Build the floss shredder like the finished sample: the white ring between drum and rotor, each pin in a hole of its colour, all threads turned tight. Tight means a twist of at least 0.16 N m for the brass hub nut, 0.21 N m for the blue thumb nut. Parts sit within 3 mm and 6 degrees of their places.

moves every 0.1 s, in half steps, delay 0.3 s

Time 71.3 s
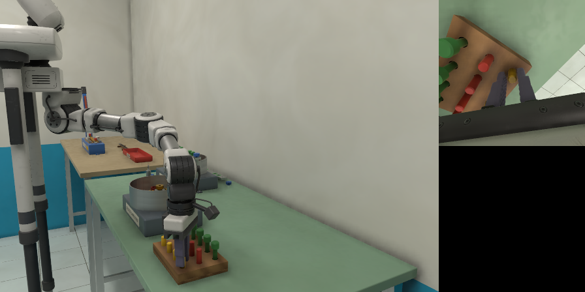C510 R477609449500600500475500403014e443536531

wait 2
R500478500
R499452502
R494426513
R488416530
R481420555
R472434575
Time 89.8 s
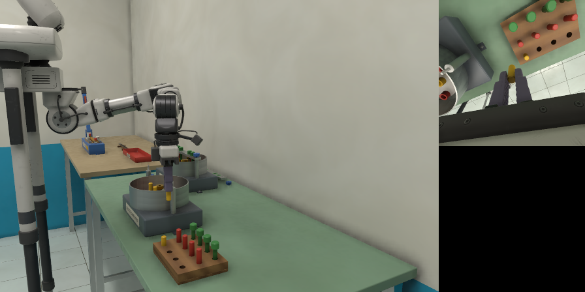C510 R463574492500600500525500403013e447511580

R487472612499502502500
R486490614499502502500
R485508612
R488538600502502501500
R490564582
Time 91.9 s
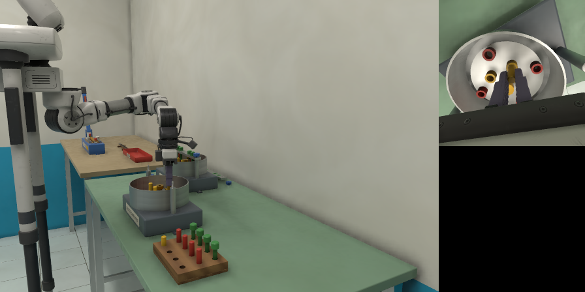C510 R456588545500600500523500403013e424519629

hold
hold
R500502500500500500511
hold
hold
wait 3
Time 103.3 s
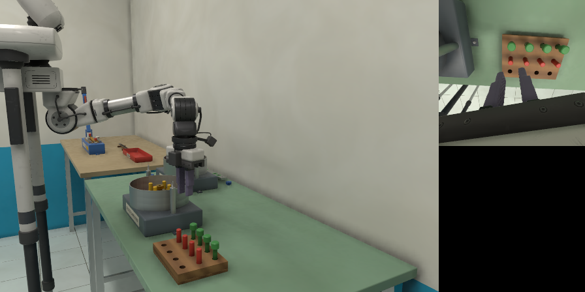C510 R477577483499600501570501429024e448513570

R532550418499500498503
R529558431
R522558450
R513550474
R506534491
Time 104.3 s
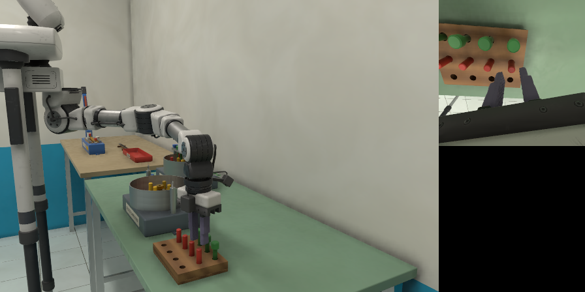C510 R487598454500600500571500430027e444529532

R498528501
R500530500
R502532501
R500528500
R500518500
hold
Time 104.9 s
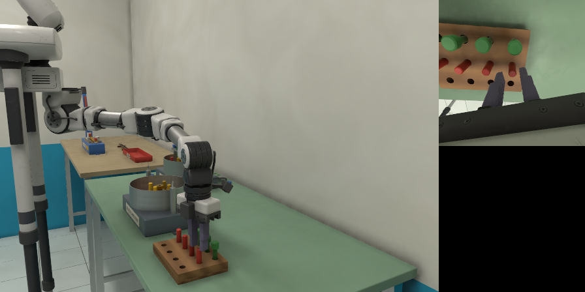C510 R487603454500600500571500430027e444532533

hold
R500500500500500500473
hold
hold
hold
hold
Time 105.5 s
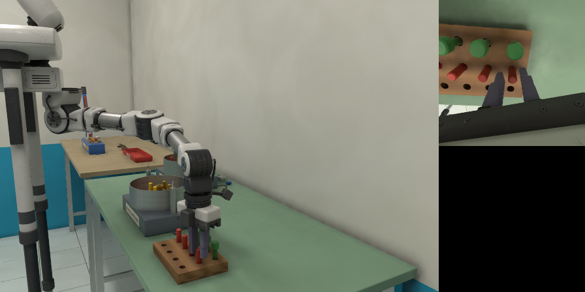C510 R487607454500600500571500430027e444534532

hold
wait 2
R500474500
R499446502
R495416509
R490402522
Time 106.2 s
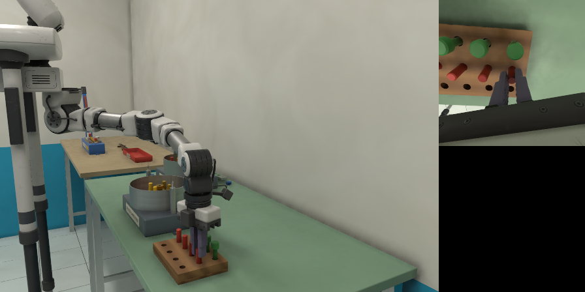C510 R487606454500600500571500430013e444534532

R480400542
R473410561
R467424578
R462436589501500502500
R458448596
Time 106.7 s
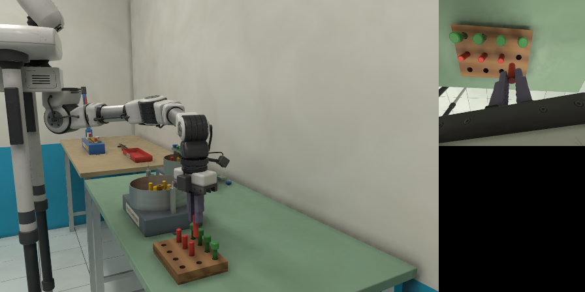C510 R484584460501600500571499430013e446522540

R457458598501502504500
R456466602
R454470604
R453474605
R453478605
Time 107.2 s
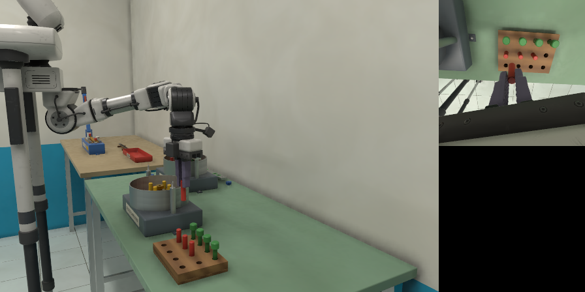C510 R474569484501600500570499429013e448510567

R455482606
R455484608499502502500
R453486607
R453490607
R455496608
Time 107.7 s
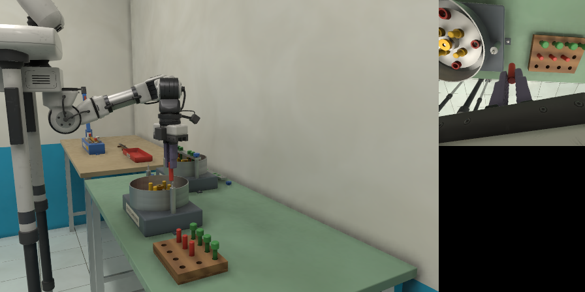C510 R462562511501600500570499429013e441504596

R455504608501502502500
R455512608
R456520604
R457538598
R462554589
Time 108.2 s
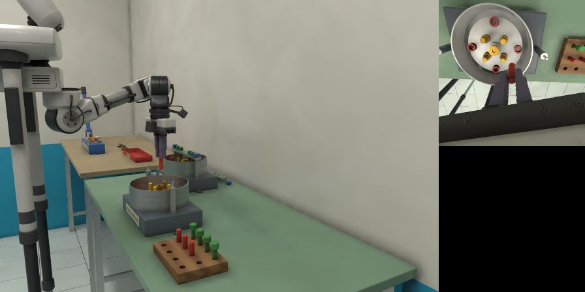C510 R450561539500600500569500428013e425504622

R471570569500502500500
R482576545
R490564522
R495544509
R499522502
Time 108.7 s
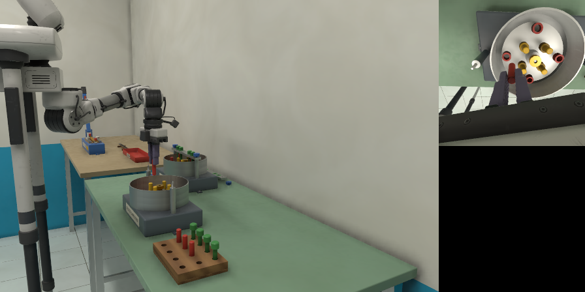C510 R440574561500600500569500427013e404513642

hold
hold
R500500500
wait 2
R500502500
R500504500
R500508500
R500510500
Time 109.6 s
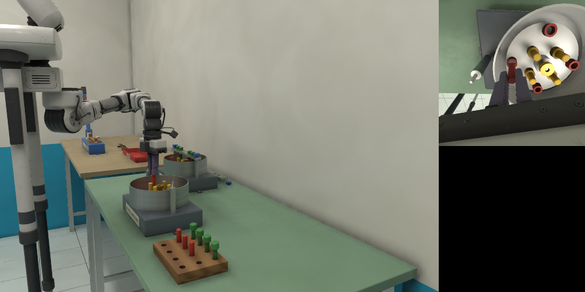C510 R439582563500600500569500427013e402518645

R500514500
R500518500
R500522500
R500520500
R500512500
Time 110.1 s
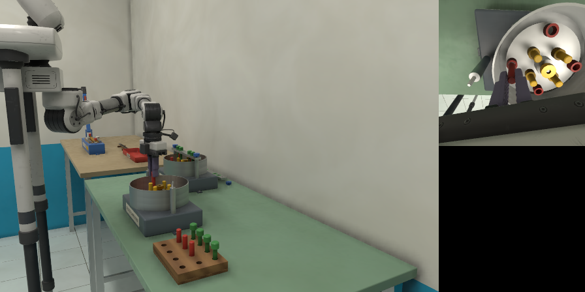C510 R439585563500600500569500427013e402519645

R500504500
hold
hold
R500500500500500500511
hold
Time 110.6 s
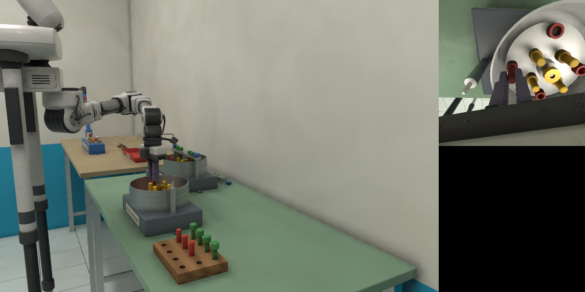C510 R439588563500600500569500427013e402521645

hold
hold
hold
hold
R500488500
R500464500
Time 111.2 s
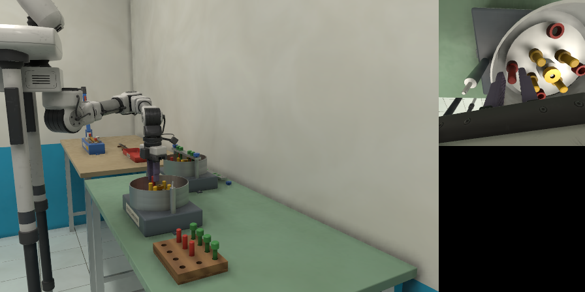C510 R439588563500600500569500427024e402520645

R505438489
R515420469
R524426442
R534448418
R541472401500498500500
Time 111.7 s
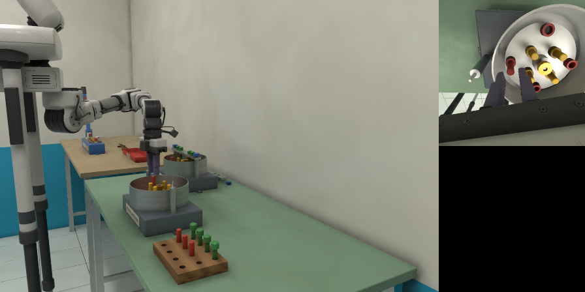C510 R440579561500600500568500427024e402517644

R545488394
R545500392500498500500
R545506392
R545512394
R545516394
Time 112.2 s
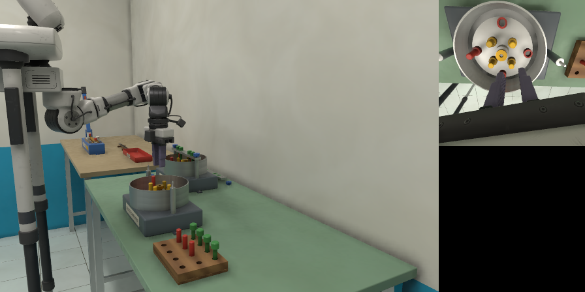C510 R450569539500600500569500428024e422509627

R545520394498498499500
R545522394
R546524396501498498500
R546526396
R546530398
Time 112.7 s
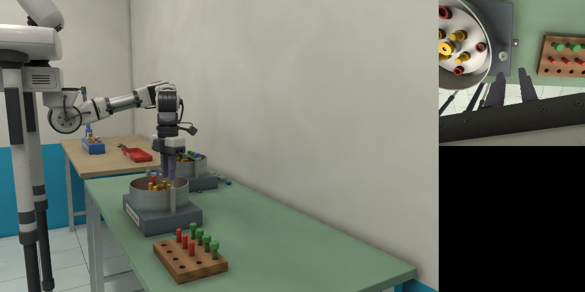C510 R461573511499600500570501429024e440510601

R544534398
R543540400499498498503
R543548402
R540556411
R534564426
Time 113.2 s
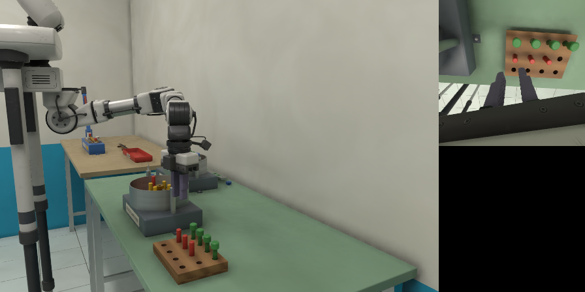C510 R473580484499600501571501429024e449515572

R526562449
R515554473
R508538492
hold
hold
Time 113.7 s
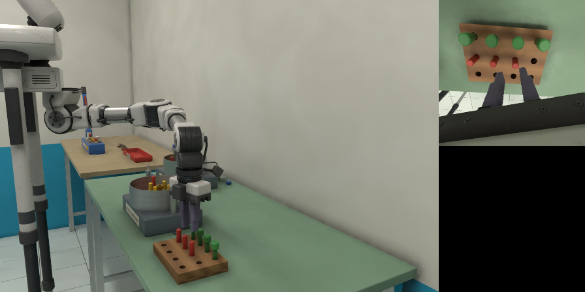C510 R481595464499600501571501430027e449525548

hold
R500510500
R502522499
R502536501
R500540500
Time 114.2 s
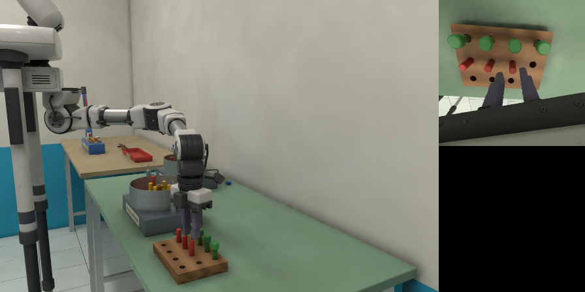C510 R482599464500600500571500430027e448528547

R500528500
R500510500
R500500500
R500500500498500499473
R500500500
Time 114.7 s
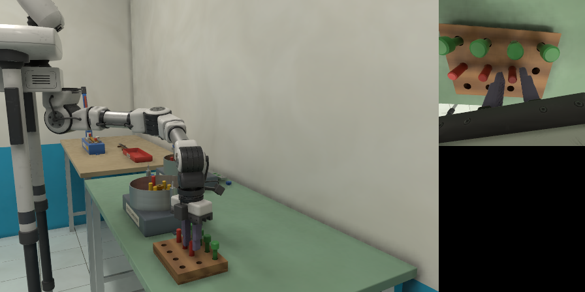C510 R482606464500600500571500430027e448532546

hold
hold
hold
hold
hold
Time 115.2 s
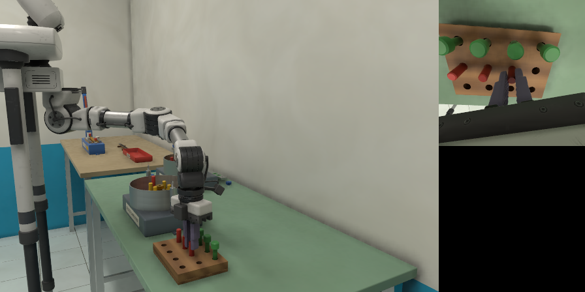C510 R482606464500600500571500430013e448532547

hold
R500476500
R499448502
R492420514
R480410530
R466416551
R452430570501502502500
R445446583
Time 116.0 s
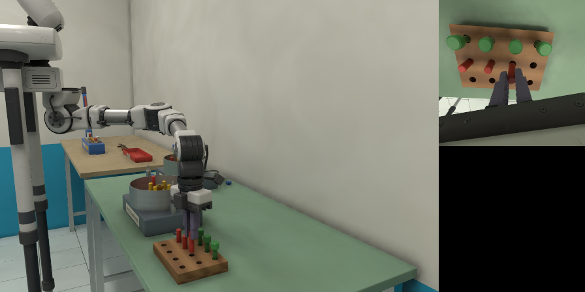C510 R481597465500600499571499430013e449527549

R443456588
R440464592
R440470594
R439474596501502502500
R437478597
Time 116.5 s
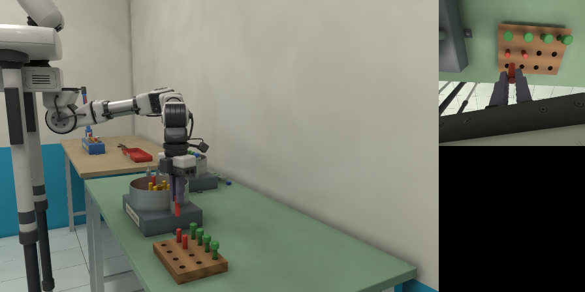C510 R469579483501600499571499429013e449515571

R437480595
R437484595
R437490597501502502500
R437494597
R439504596499502502500
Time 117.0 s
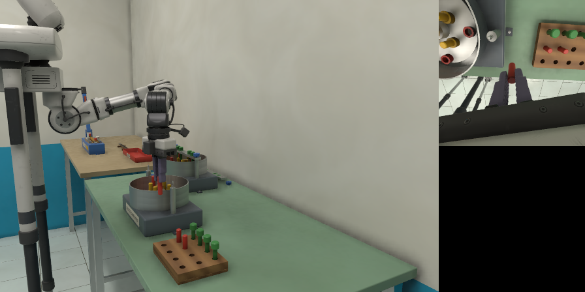C510 R454572507501600500570499429013e442508596

R440518592
R450538578
R462552556
R480552530
R493538512
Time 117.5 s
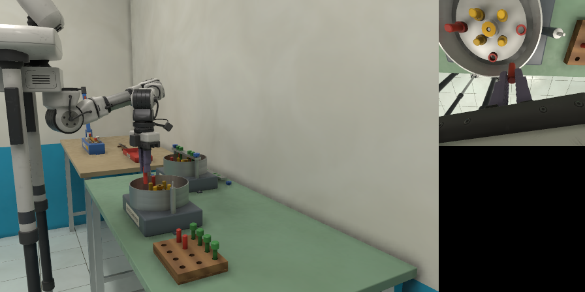C510 R438572532501600500569499428013e427508621

R499520504
hold
hold
hold
R502502499500502500500
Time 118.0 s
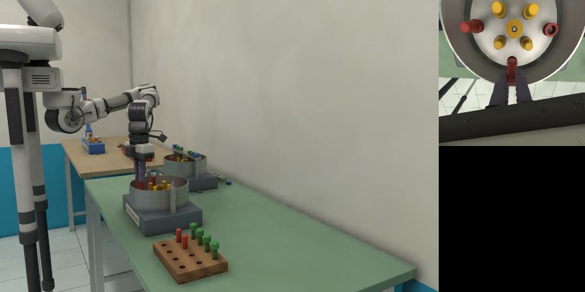C510 R432583540500600500569500428013e422513629

R502506499
R502510501
R500516500
R500522500
R500526500
R499518502
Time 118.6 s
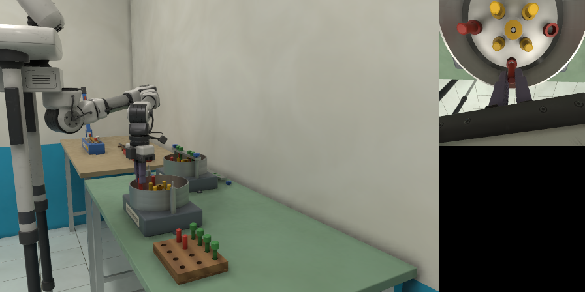C510 R433584540500600500568500427013e422513629

hold
hold
hold
R500502500500500500511
hold
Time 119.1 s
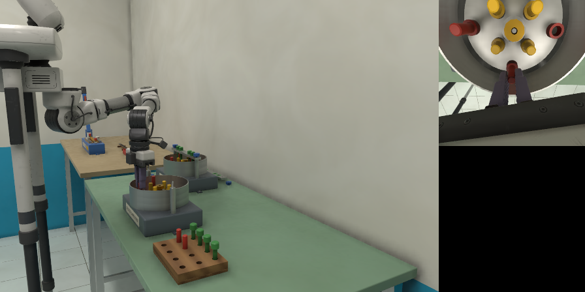C510 R433588540500600500568500427013e423515629

hold
R500500500
hold
hold
R500496500
R501478498e498494499
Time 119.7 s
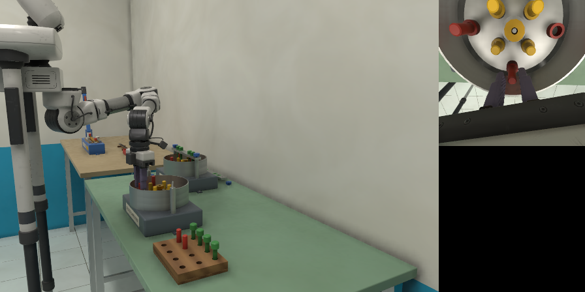C510 R433588540500600500568500427024e423516629

R503460497e497484497
R510452486e506480487
R520456470e520478472
R536472443500498500500e546490446
R549490424
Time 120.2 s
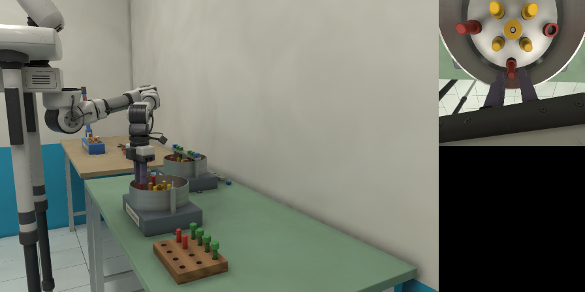C510 R433583539500600500568500427024e422514628

R556506414
R559514412
R559520410501498498500
R559524410
R559526412
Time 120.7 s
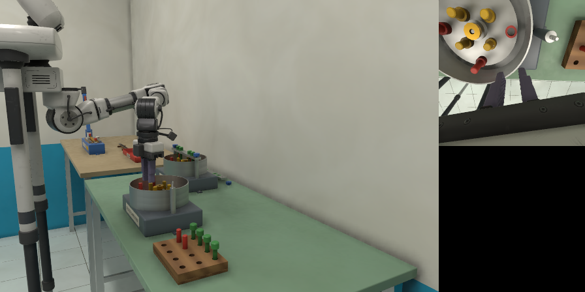C510 R444579522499600500569500428024e434512614

R558526414
R558530414499498498500
R559532412499498498503
R558532414
R555534417
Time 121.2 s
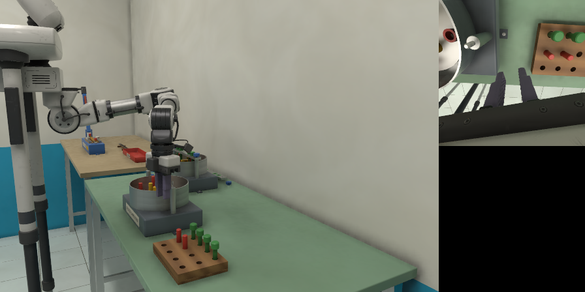C510 R459585500499600501570501428024e446516590

R551536427499498498500
R544534437
R530530456
R517526476
R509516490
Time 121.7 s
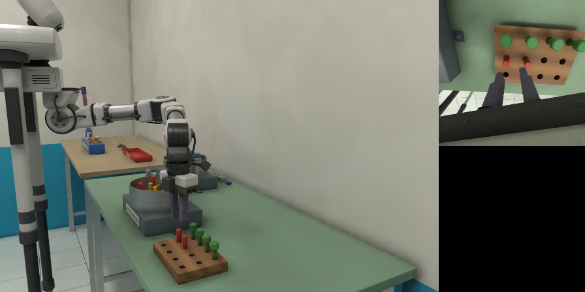C510 R473594479500600500571500430027e450523567

hold
hold
hold
R500510500
R501520498
R501536498
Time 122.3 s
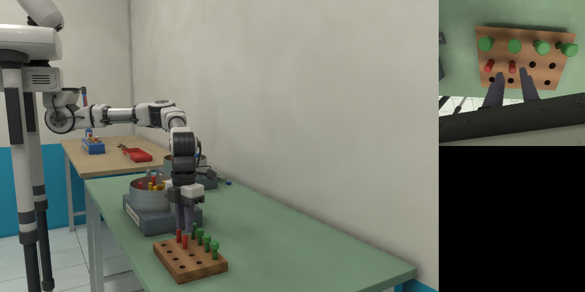C510 R476598474500600500571500430027e450527559

R500542500
R500530500
hold
hold
R499500502500500500473
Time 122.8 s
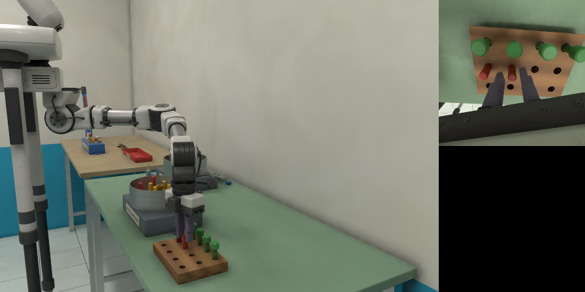C510 R476606474500600500571500430027e450530558

hold
hold
hold
hold
hold
hold
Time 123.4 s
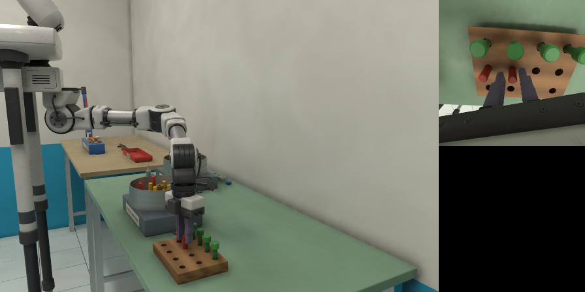C510 R476606474500600500571500430017e450531558

hold
R500474500
R500446500
R497416510
R492400521
R485398540
R479406556
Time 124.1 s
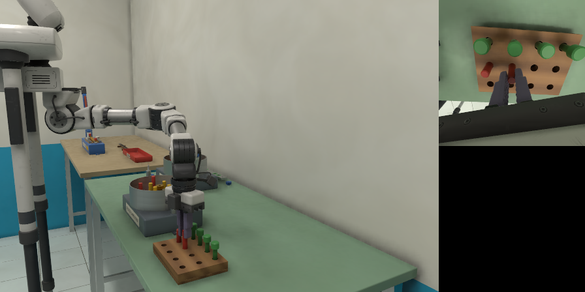C510 R476601474500600500571500430013e450528559

R474416574
R471426583501502502500
R469434591
R466442595
R465450598
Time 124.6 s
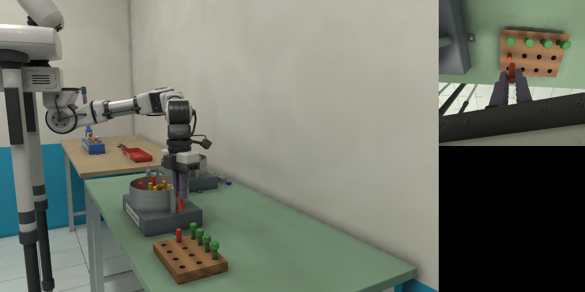C510 R472576485501600500571499430013e449514572

R465460600501502502500
R466476605
R465496607499502502500
R468532595499502502500
R473566578
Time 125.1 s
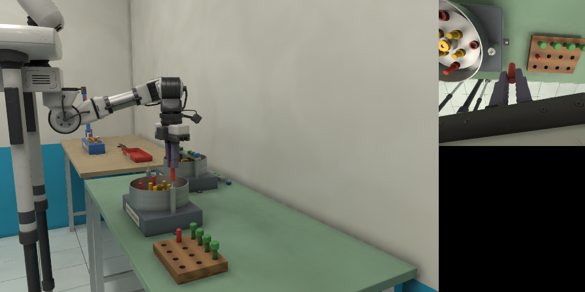C510 R464562510501600500570500428013e441506597

R482588551502502501500
R491588527
R495570511
R499546504
R500524500
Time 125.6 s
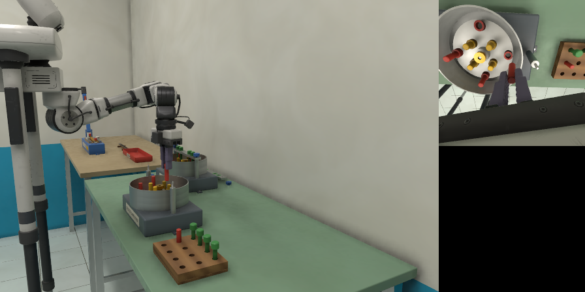C510 R456572532500600500569500427013e431511618

R500508500
hold
hold
hold
R500502500
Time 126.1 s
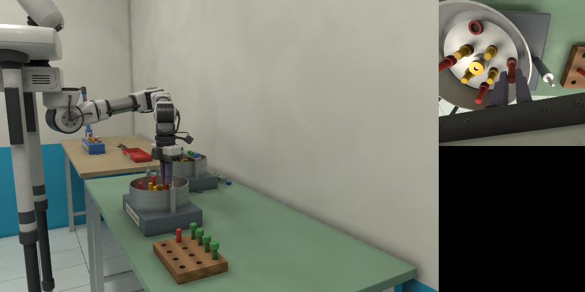C510 R456583533500600500569500427013e431516619

R500504500
R500510500
R498516499
R500524500
R500526500
R500518500
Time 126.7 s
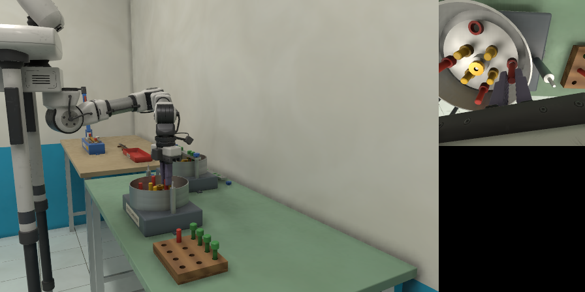C510 R456584533500600500569500427013e431516619

hold
hold
hold
R500500500500500500511
hold
hold
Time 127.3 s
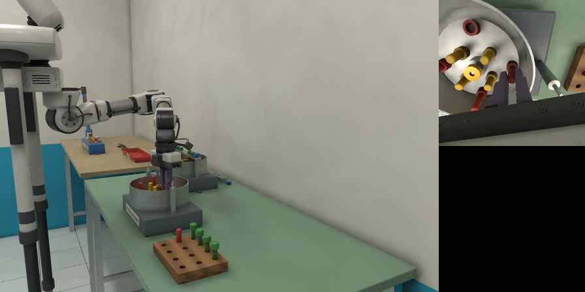C510 R456588533500600500569500427013e432519619

hold
R500496500
R500476500
R501452496
R507430483
R512424462
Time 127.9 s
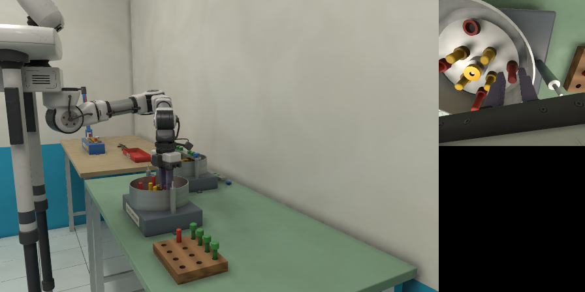C510 R455588533500600500568500427024e432519619

R521442431500498500500
R529470406
R532494395500498500500
R533508393500498500503
R533520393498496499500
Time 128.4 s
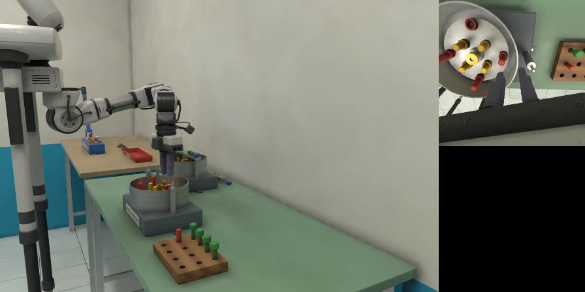C510 R458572525500600500569500428024e435511612

R532532397
R532552405
R526570418501498498500
R520582439
R512586462
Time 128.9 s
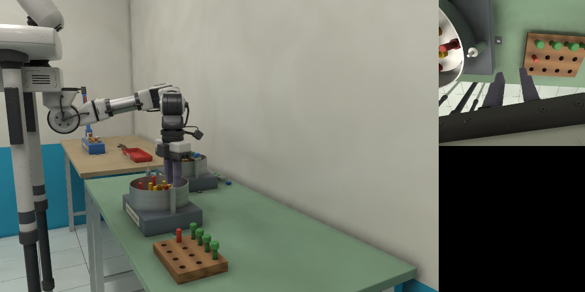C510 R466575498499600500571500429027e446513586

R507574481
R504554493
R502528499
hold
R499502502
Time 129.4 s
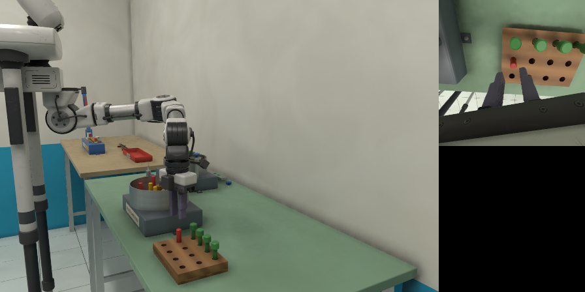C510 R471594484500600501571501430027e450523570

hold
hold
hold
R500510500
R501520498
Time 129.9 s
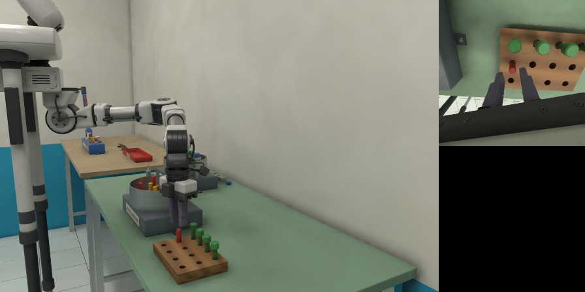C510 R471598484500600500571500430027e450525570

R501536498
R500542500
R499530502
R500512500
hold
R500500500500500500473
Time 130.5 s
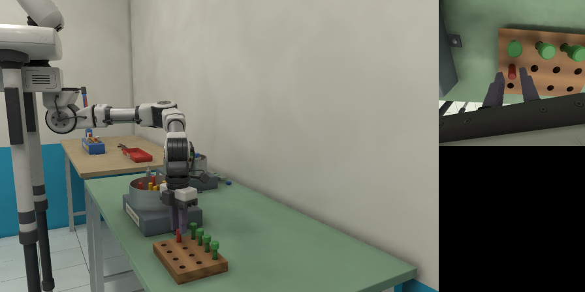C510 R471605483500600500571500430027e450529569

hold
hold
hold
hold
hold
hold
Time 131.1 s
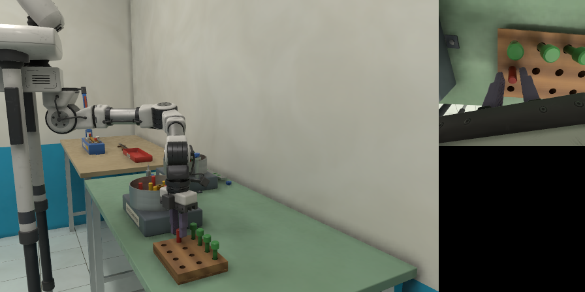C510 R471606484500600500571500430024e450529569

hold
R500476500
R500448500
R499416504
R497400510
R496392522
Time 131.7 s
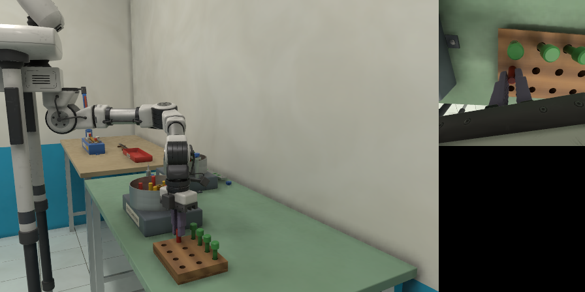C510 R471605484500600500571500430013e450529569

R495394536
R494402554
R492416570499502502500e481464570
R491432587e476472583
R490448599e470476589
